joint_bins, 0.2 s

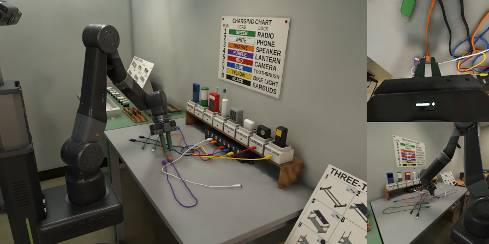R joints -26 24 112 -28 57 131, 420 12 41, 2 -43 -90, 100 5 0, 15. Torso joints 325. Base. Camera -68 -1038 610, 44 82 -36, 88 -47 1

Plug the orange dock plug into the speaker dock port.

127 134 130 129 121 131 34 128 128 128 128
